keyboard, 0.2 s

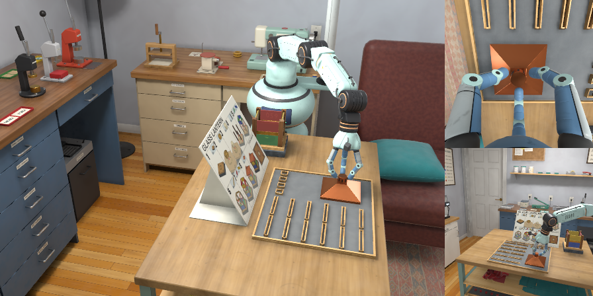R 410 841 1369, -6 97 -25, -72 13 68, 41, tips 0 -29 147, 25 14 147, -25 14 147. Base. Camera 1780, 0 48 88, 100 0 0

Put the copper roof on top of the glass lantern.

> f10
